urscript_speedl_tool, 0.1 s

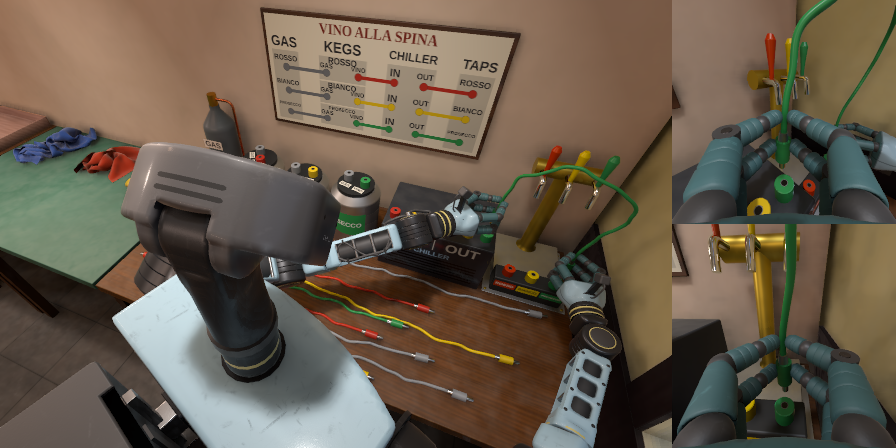R 563 644 519, 29 1 96, 96 0 -29, 4, tips 19 -11 128, 19 9 127, -19 13 129, -19 -13 129. L 373 539 597, 94 1 35, 35 0 -94, 3, tips 19 10 130, 19 -9 130, -19 -14 131, -19 12 131. Base. Camera 806, 0 70 71, 100 1 0

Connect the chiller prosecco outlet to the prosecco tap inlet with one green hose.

speedl(in_tool([0.000, 0.000, 0.000, 0.00, 0.00, 0.00]), a=5) # right
rq_move(255) # right
set_thumb([0.000, 0.000, 0.000]) # right
set_index([0.000, 0.000, 0.000]) # right
set_middle([0.000, 0.000, 0.000]) # right
set_ring([0.000, 0.000, 0.000]) # right
speedl(in_tool([-0.003, 0.003, 0.002, 0.00, 0.00, 0.00]), a=5) # left
rq_move(255) # left
set_thumb([0.000, 0.000, 0.000]) # left
set_index([0.000, 0.000, 0.000]) # left
set_middle([0.000, 0.000, 0.000]) # left
set_ring([0.000, 0.000, 0.000]) # left
set_base([0.000, 0.000, 0.00])
